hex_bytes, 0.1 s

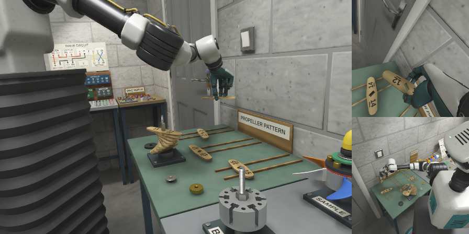R 173 148 971, 0 100 -1, 62 1 78, 32, tips 15 22 124, 24 69 126, 6 68 125, -10 42 56, -22 42 51. Base. Camera 322, -2 22 97, 100 7 0

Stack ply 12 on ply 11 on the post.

8127EF7EF800800800D3680080080080080080080080080080080080080080080078B8CB76E
